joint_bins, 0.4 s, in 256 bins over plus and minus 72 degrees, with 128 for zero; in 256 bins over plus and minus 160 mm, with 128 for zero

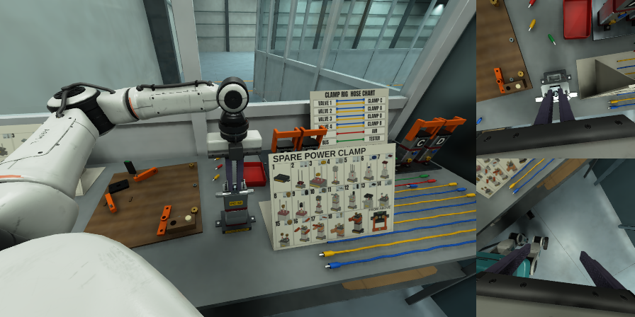R joints 144 76 -101 128 -52 113 -120, 260 -310 327, 0 0 -100, 0 -100 0, 128. L joints 101 58 -92 111 99 -95 96, 422 269 185, -1 0 -100, 69 -72 0, 13. Torso joints 376. Base. Head 36 36. Camera 141 52 541, 65 48 -59, 59 -81 0

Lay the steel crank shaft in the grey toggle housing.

128 128 128 128 128 128 128 255 128 128 128 129 128 128 128 56 128 128 128 128 128 128
